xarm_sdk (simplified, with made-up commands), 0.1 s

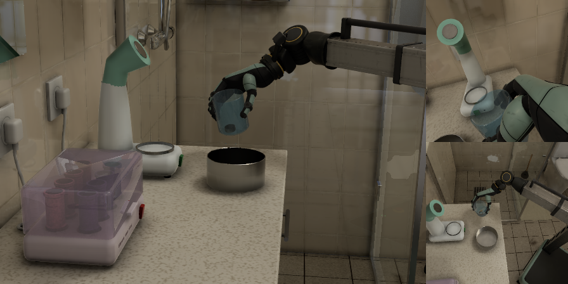R 293 -711 124, 63 31 -71, 38 -92 -7, 62, tips 15 7 124, 21 82 125, 4 84 125, -13 86 122. Camera 1285 500 505, -59 -76 -28, -79 62 1
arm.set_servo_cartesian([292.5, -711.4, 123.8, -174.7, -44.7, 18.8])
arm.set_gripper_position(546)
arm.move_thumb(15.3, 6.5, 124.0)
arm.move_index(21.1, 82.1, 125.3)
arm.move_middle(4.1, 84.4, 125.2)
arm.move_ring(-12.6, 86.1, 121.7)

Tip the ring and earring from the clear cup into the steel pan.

arm.set_servo_cartesian([291.6, -680.9, 136.3, -172.2, -31.6, 18.2])
arm.set_gripper_position(416)
arm.move_thumb(16.2, 20.1, 123.9)
arm.move_index(21.0, 73.0, 124.5)
arm.move_middle(4.2, 78.4, 124.4)
arm.move_ring(-12.5, 84.6, 121.6)
